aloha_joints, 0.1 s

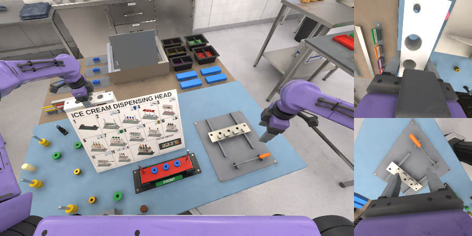R joints 137 78 37 121 -57 -95 -5, 420 -345 178, 0 0 -100, -95 30 0, 67. L joints 119 33 17 64 -17 -70 -55, 601 422 138, 0 1 -100, -96 -30 0, 60. Torso joints 812. Base. Head 0 55. Camera 123 1 692, 57 0 -82, 0 -100 0
[2.075, 0.575, 0.294, 1.121, -0.301, -1.213, -0.953, 0.64, 2.389, 1.357, 0.646, 2.105, -0.996, -1.663, -0.095, 0.71, 0.812, 0.000, 0.000, 0.000, 0.001, 0.958]

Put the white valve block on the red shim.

[2.283, 0.589, 0.280, 1.234, -0.287, -1.346, -0.853, 0.53, 2.392, 1.366, 0.645, 2.110, -0.999, -1.667, -0.094, 0.71, 0.812, 0.000, 0.000, 0.000, 0.001, 0.955]
